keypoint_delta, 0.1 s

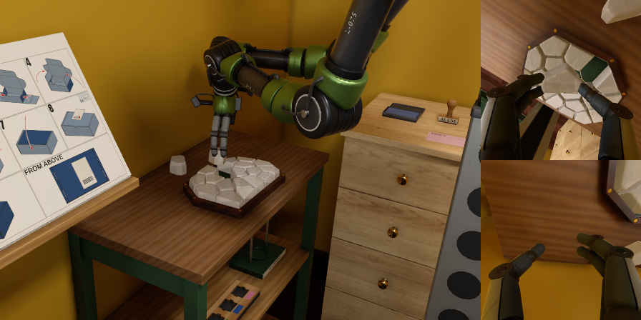R -15 553 1465, 0 100 0, -33 1 -94, 48, tips 0 -33 145, 12 32 147, -12 32 147. L -28 530 1225, -4 97 -24, 13 25 96, 50, tips 0 34 145, 12 -33 146, -12 -33 147. Base. Camera 641, 2 42 91, 100 -4 0

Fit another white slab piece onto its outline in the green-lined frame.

R500500500501500504498500496t500500500i500499500m500500500 L507507507502497486544505516t500489498i500508499m500509498 B500500500
